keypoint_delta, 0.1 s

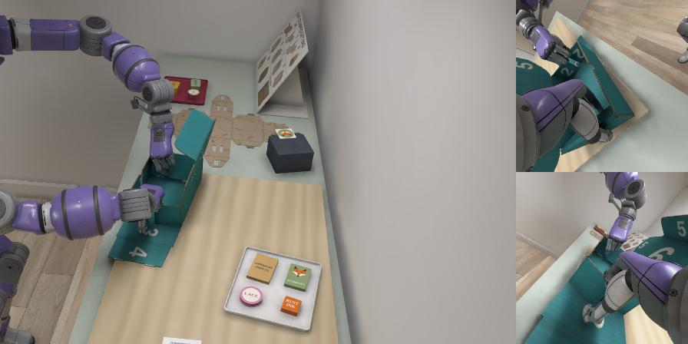R -186 987 1144, 5 96 27, 12 -28 95, 26, tips 19 -1 125, 19 38 62, 5 40 64, -9 39 54. L -167 979 1361, 28 92 27, 6 -29 95, 25, tips 14 -18 124, 15 -72 125, 6 -44 66, -10 -42 58. Base. Camera 1038, 6 58 81, 99 -10 0

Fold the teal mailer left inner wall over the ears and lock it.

R502513499493501494495499503t500499500i501506503m499500500r497497504 L501505498498503489499496516t501497500i500499500m500501503r500501503 B500500500
